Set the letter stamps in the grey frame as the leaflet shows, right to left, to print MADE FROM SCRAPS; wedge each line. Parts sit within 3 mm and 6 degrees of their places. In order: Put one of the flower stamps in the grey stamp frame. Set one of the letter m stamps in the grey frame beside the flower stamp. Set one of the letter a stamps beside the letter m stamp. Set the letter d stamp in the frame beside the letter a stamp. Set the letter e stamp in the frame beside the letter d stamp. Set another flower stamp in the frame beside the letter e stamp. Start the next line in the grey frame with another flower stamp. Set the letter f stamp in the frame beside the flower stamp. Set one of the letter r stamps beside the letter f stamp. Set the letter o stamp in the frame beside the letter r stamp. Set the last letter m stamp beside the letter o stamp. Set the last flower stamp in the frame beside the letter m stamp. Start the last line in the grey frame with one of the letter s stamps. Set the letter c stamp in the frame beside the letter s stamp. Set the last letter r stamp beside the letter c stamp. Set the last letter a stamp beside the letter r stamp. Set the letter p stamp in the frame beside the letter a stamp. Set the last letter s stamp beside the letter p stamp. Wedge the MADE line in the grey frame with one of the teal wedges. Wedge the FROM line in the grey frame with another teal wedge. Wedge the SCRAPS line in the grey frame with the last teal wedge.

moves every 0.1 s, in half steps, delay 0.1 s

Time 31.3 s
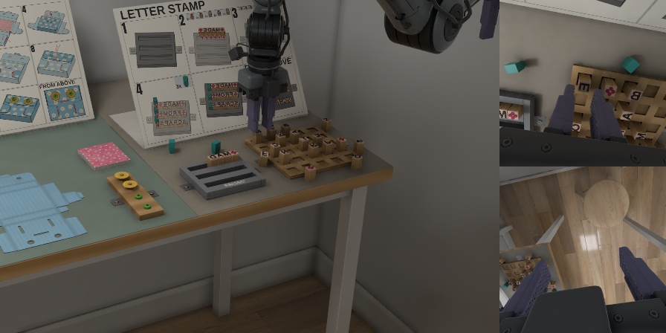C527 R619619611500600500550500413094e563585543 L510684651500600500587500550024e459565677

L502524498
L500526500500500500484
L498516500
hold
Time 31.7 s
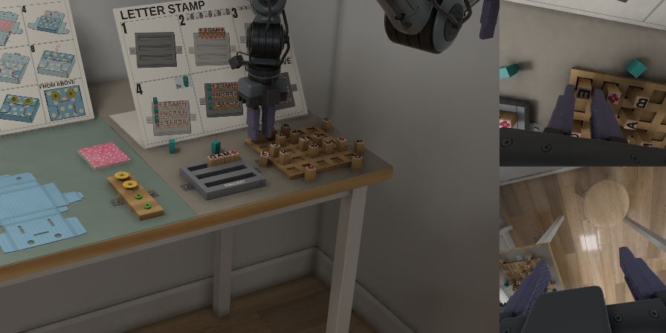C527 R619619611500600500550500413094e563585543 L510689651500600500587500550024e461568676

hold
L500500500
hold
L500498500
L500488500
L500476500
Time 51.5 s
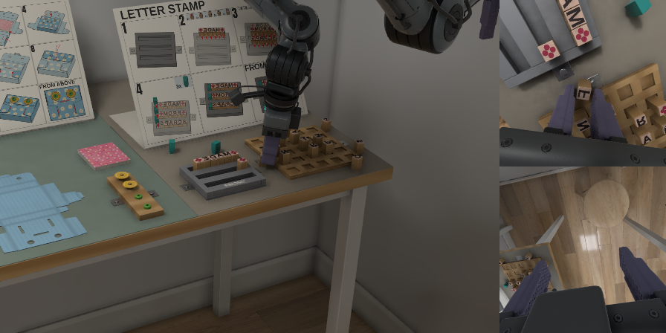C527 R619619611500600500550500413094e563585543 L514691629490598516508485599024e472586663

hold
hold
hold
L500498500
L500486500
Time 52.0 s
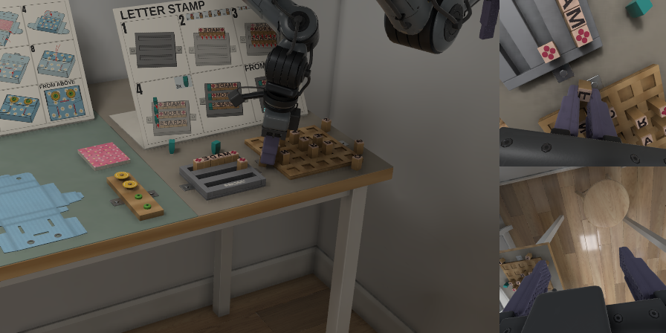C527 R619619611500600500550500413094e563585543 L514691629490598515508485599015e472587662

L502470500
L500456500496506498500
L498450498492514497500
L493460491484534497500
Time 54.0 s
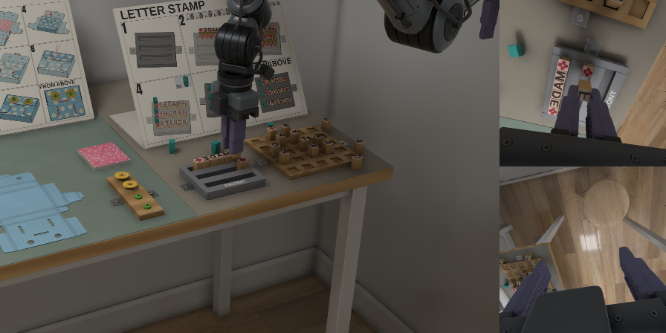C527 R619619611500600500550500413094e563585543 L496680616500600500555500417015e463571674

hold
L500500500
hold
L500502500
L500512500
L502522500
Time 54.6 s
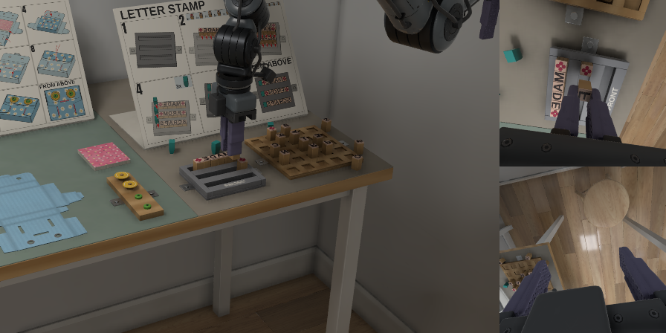C527 R619619611500600500550500413094e563585543 L495681616500600500551500414015e463571674

L502526500
L502524500
L500520500
L500518500
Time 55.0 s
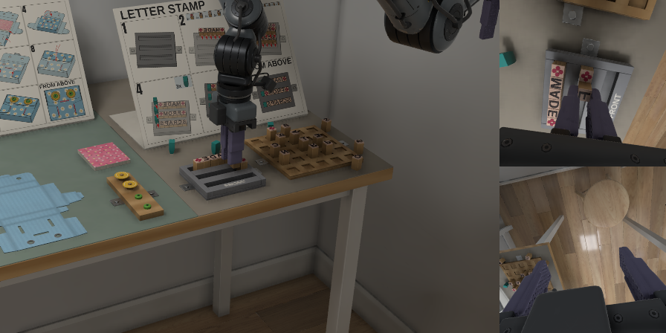C527 R619619611500600500550500413094e563585543 L496686616500600500551500414015e464573672

L502516502
L502512500500502500500
hold
hold
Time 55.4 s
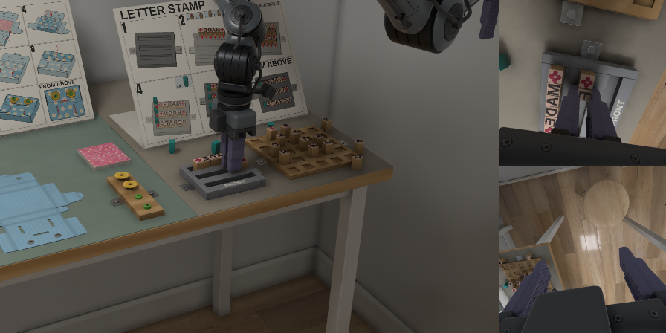C527 R619619611500600500550500413094e563585543 L496690616500600500550500413015e465575671

hold
L500500500500500500510
L500500500500500500509
hold
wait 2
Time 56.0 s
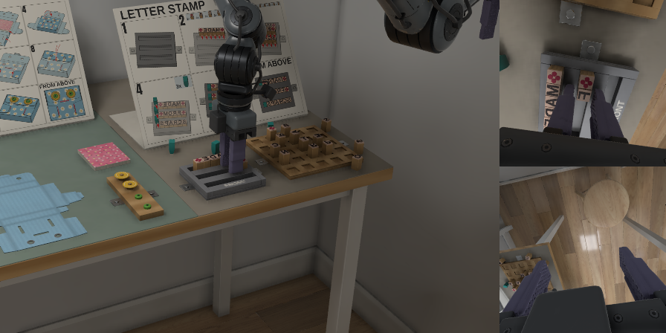C527 R619619611500600500550500413094e563585543 L496690616500600500550500413025e465575671

hold
L500498500
L500484500
L502468502500498500500
L507468511500488500500
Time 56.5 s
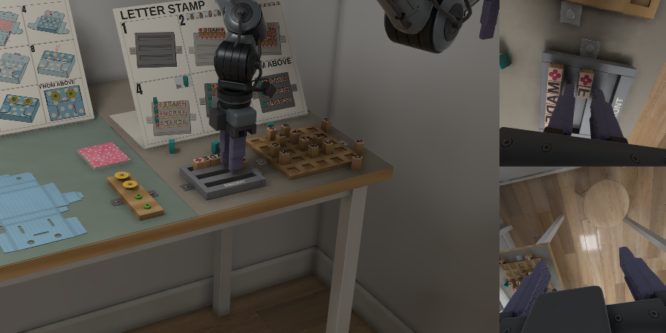C527 R619619611500600500550500413094e563585543 L496687616500600500550500413024e465574672

L512474519500474500500
L523484534500452500500
L535492552502432500500
L546496567502418502500e499488508
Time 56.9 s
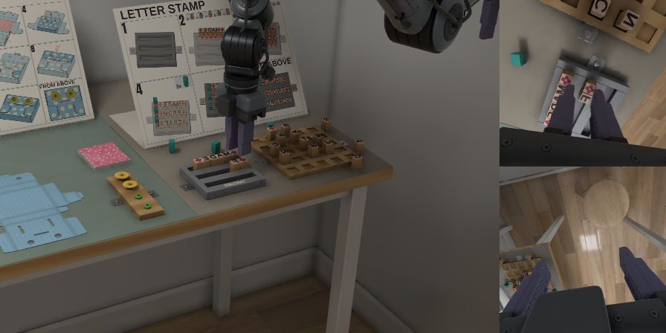C527 R619619611500600500550500413094e563585543 L500682622500600500572500431024e462571674

L555498576500410500500e503488506
L559500582500406500500e502492504
L555502580500406500500e506498501
L550502571500412500500e508502499
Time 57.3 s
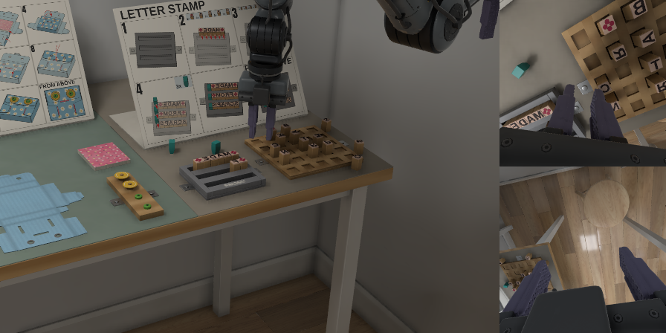C527 R619619611500600500550500413094e563585543 L512682639500600500600500494024e462569675

L541504558500422500500e508506497
L528510541500440500500e509510495
L518512526502460500500e509508495
L509508511502480500500
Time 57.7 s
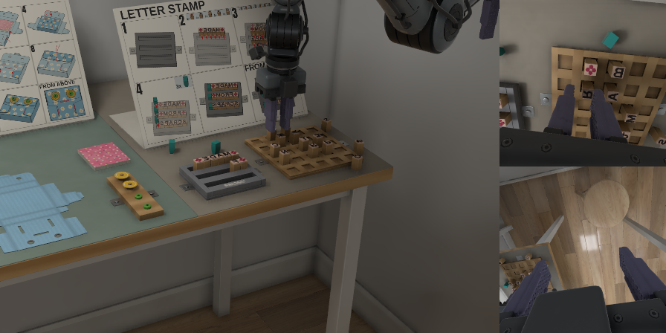C527 R619619611500600500550500413094e563585543 L520683650500600500589500546024e464570674

hold
L500500500
hold
L500502500
L500508500
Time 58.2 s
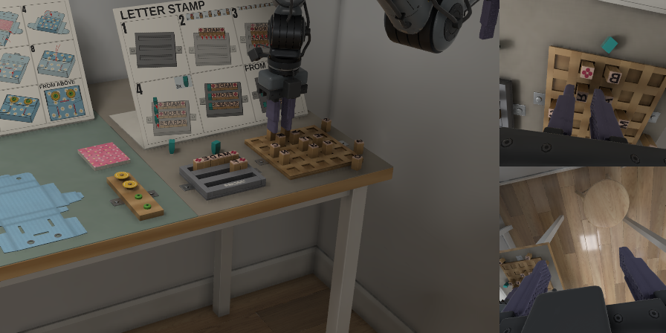C527 R619619611500600500550500413094e563585543 L521684651500600500586500550024e465571674

L500514500
L500522500
L500526500500502500484
L498516500
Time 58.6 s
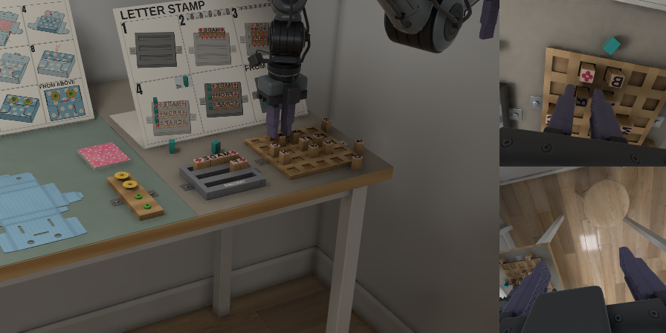C527 R619619611500600500550500413094e563585543 L521688651500600500587500550024e465572673

hold
L500500502
hold
L500500500
L500498500
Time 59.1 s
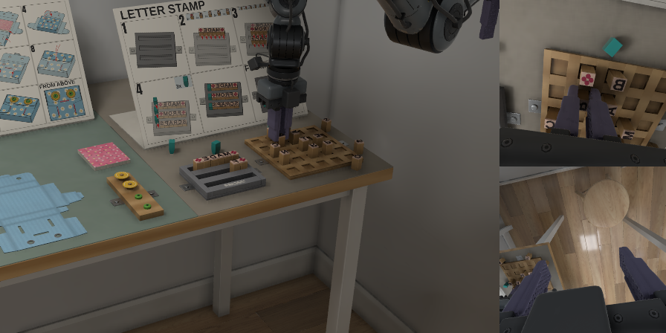C527 R619619611500600500550500413094e563585543 L521689651500600500587500550015e466573672

L500488500
L500476500500498500500
L498464496500492500500
L493458491500484500500
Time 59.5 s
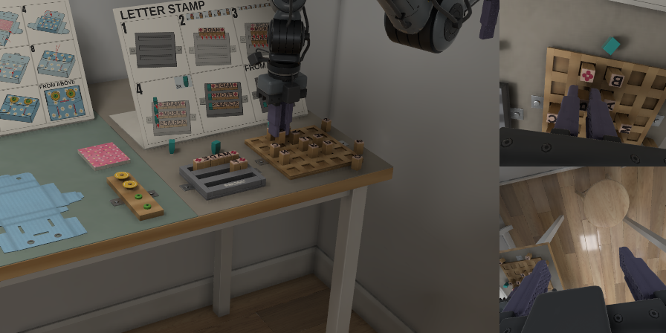C527 R619619611500600500550500413094e563585543 L520685651500600501586500551015e465572673

L480464474500464500500
L466476455500442500500
L450490431498420500500
L438498416500406500500e465514493
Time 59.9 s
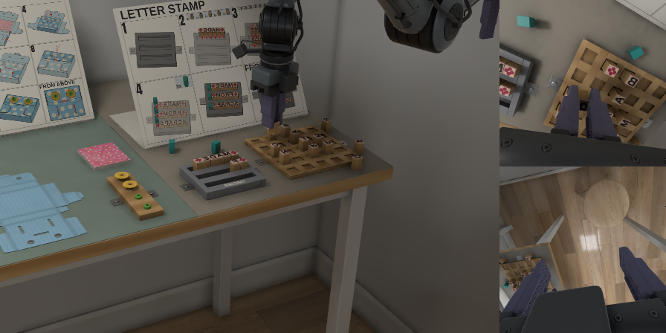C527 R619619611500600500550500413094e563585543 L515678644500600501563500577015e459570674

L428502407500400500500e467520489
L430502407500400500500e463524486
L435502418500404500500
L450504431500414500500
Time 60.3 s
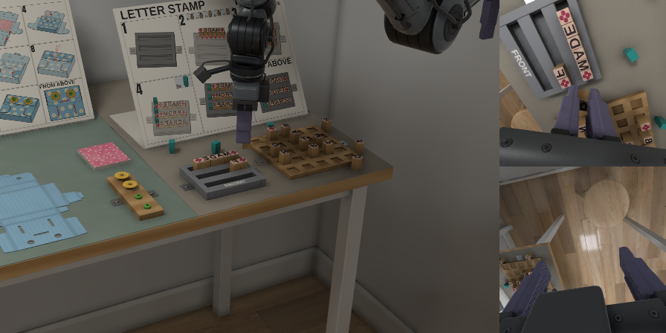C527 R619619611500600500550500413094e563586543 L499679623500600501493499600015e451575672

L465508450498436500500
L477510470498458500500
L489508487500478500500
hold
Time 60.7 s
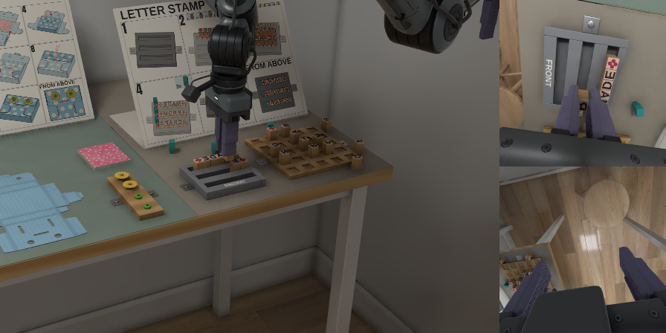C527 R619619611500600500550500413094e563585543 L492680614500600500451500587015e446579668

L500500500
hold
L500502500
L502512502
L502522502
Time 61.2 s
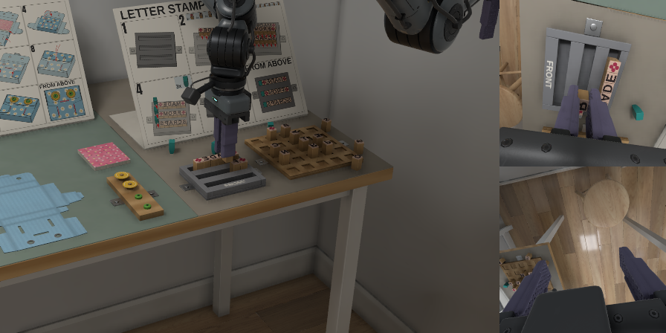C527 R619619611500600500550500413094e563585543 L492681614500600500450500587015e446580668

L500526500
L500524500
L500520500
L502518500
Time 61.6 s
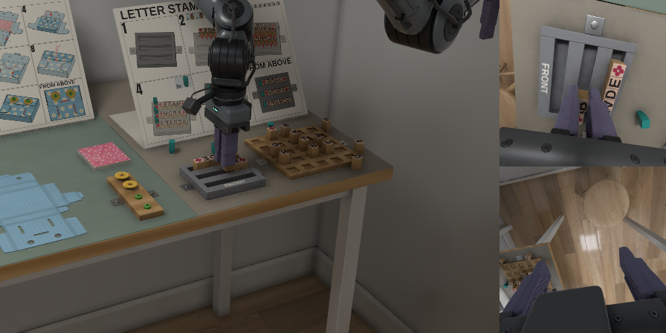C527 R619619611500600500550500413094e563585543 L492687614500600500450500587015e446581666

L502516502
L502512502
L500506500
hold
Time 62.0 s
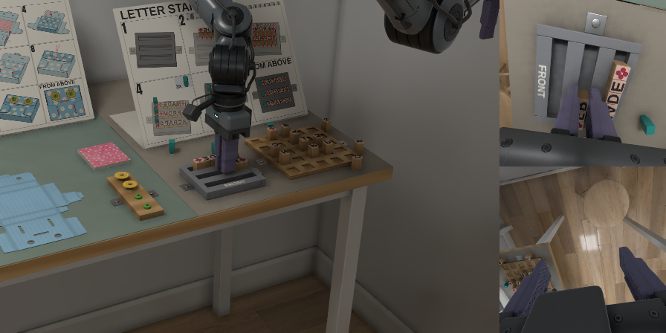C527 R619619611500600500550500413094e563585543 L493689614500600500450500587015e447583665

hold
L500504500500500500510
L500504500500500500509
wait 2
L500490500
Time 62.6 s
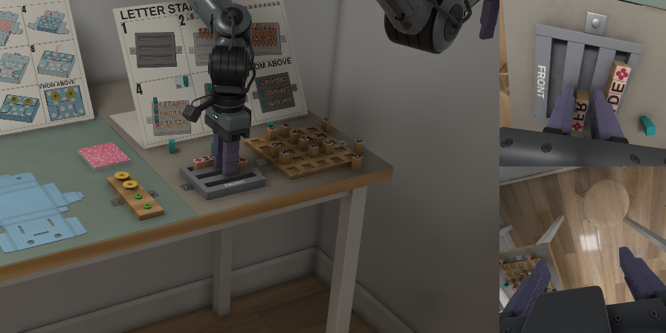C527 R619619611500600500550500413094e563585543 L493690614500600500450500587025e446583665

L500474500e503488508
L508466503500504500500
L518470506500510500500
L533478509500518500500
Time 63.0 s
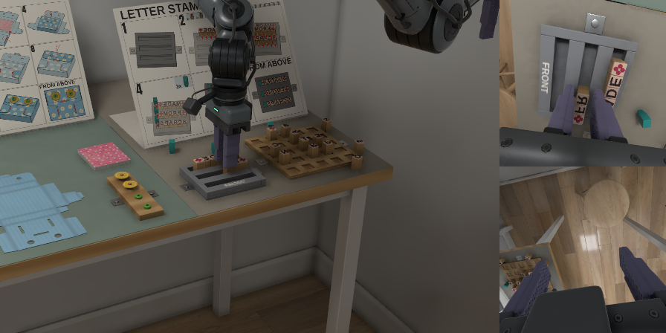C527 R619619611500600500550500413094e563585543 L493685614500600500451500587024e447581667

L553488513500530500500
L573494519500540500500
L588498522500546502500
L600500528500548502500e583506494
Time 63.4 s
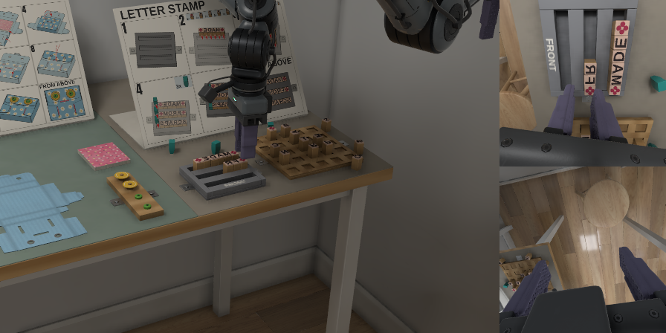C527 R619619611500600500550500413094e563585543 L504682617501600500472500596024e455582667

L602500528500548500500e583500494
L600500528502548500500
L598500525500548500500
L600498526500550500500
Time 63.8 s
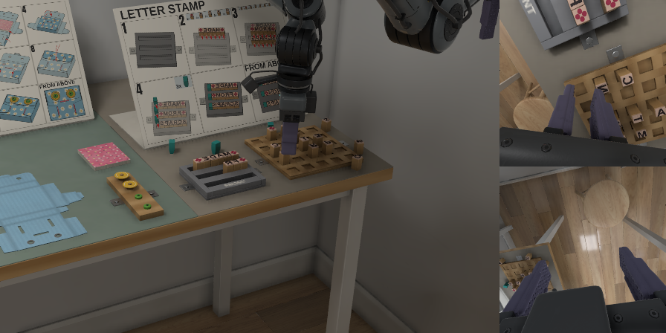C527 R619619611500600500550500413094e563585543 L527682623500600500509500600024e473583665

L600498528500550500500
L592502525500546500500
L580504522500544498500
L563506516500536498500
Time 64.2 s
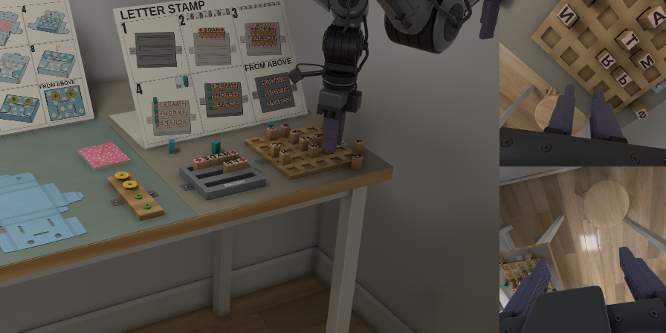C527 R619619611500600500550500413094e563585543 L549682629499600500545501589024e490581661

L541510512502526500500
L522510506502514500500
L510504501500506498500
hold
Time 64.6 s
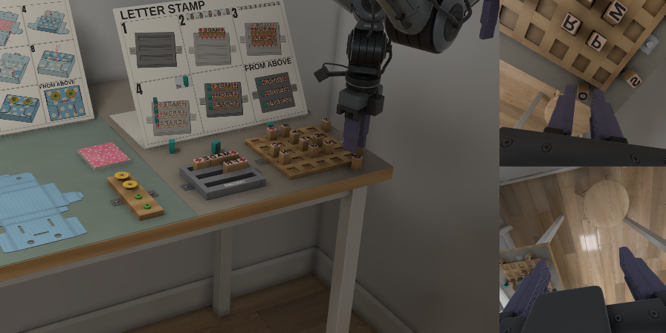C527 R619619611500600500550500413094e563585543 L559684632500600500563500578024e499580657

hold
hold
L498514500
L498528502e509506491
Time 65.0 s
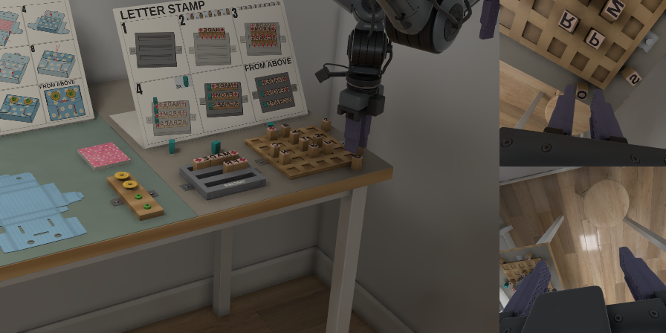C527 R619619611500600500550500413094e563585543 L559684632500600500563500577024e499580657

L500532500
L502526500500500500484
L498516498
L500504500
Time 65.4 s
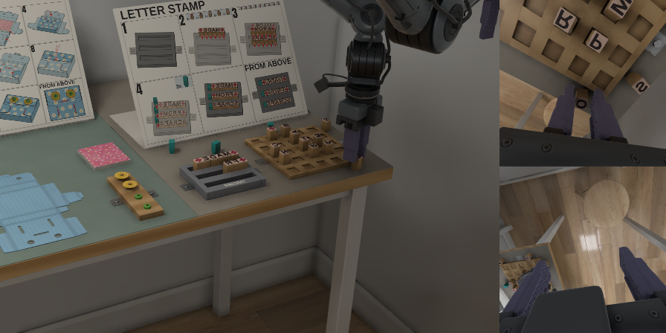C527 R619619611500600500550500413094e563585543 L559690632500600500563500577024e500582654

hold
hold
L500500500
L500498500
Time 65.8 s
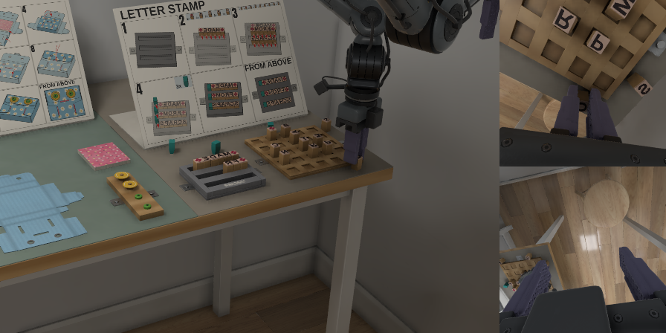C527 R619619611500600500550500413094e563585543 L559691632500600500563500577015e500582654

L500486500
L500472500
L496458500500496500500
L488450497500492500500
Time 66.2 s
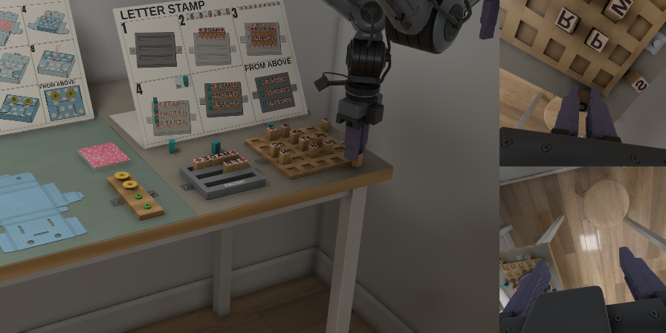C527 R619619611500600500550500413094e563585543 L559687632500600500563500577015e499581656

L469460493500482500500
L445476485500470502500
L418490476500458502500
L400498470500452500500
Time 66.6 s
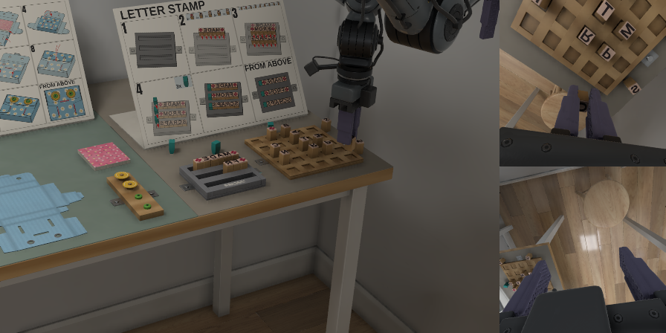C527 R619619611500600500550500413094e563585543 L552679630500600501552500586015e492579661

L389502467498450500500e417508524
L387502467498448500500
L387500467500448500500
L387500465500448500500
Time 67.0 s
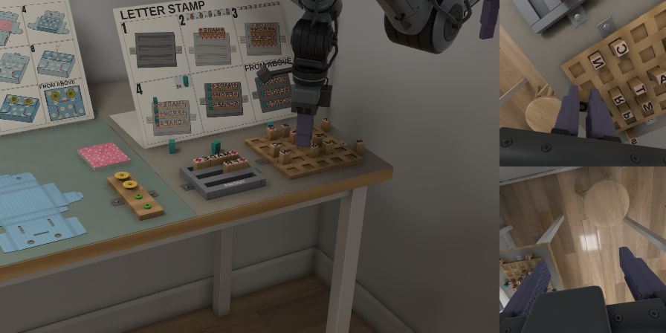C527 R619619611500600500550500413094e563585543 L528678623500600500515500599015e474581666

L387500467500448500500
L390502470500450500500
L402504473498452500500e431484506
L418504476498456500500e443482505
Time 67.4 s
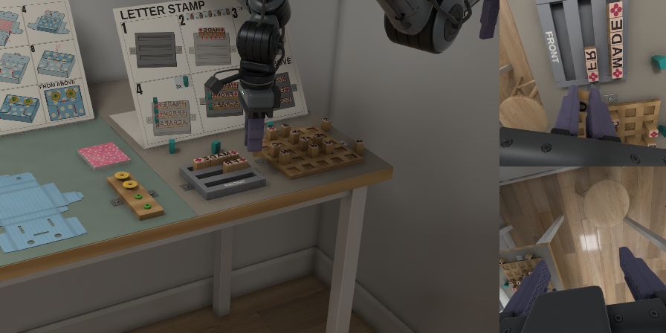C527 R619619611500600500550500413094e563585543 L500679615500600501471500596015e452580668

L443508485500468500500e456492498
L463512488500480500500
L482506494500490500500
hold
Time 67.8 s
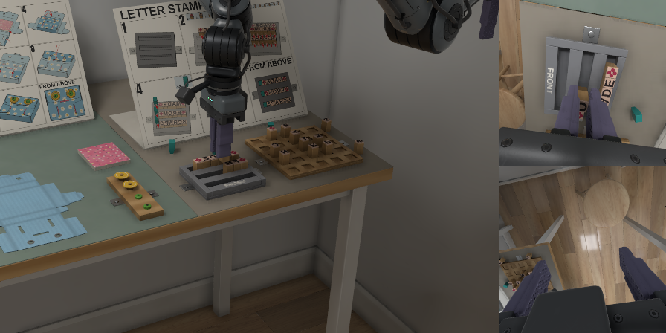C527 R619619611500600500550500413094e563585543 L489680612500600500451500587015e444579668

hold
hold
L500514500
L500526500
